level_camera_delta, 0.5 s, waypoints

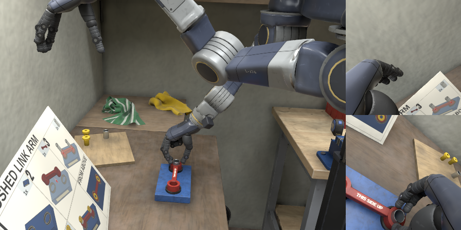R 32 494 856, 0 100 0, -99 0 13, 24, tips 14 28 124, 24 66 126, 6 67 125, -10 43 56, -22 41 51. L -212 122 682, 0 100 0, 100 0 -3, 96, tips 15 12 123, 21 -106 124, 4 -106 125, -13 -107 122, -28 -104 102. Base. Camera 1415, 1 37 93, 100 -4 0

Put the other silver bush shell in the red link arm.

R500487501500500500502t501499500i500501500m500500500r500497510l501498506 L500500500500500500500 B500500500
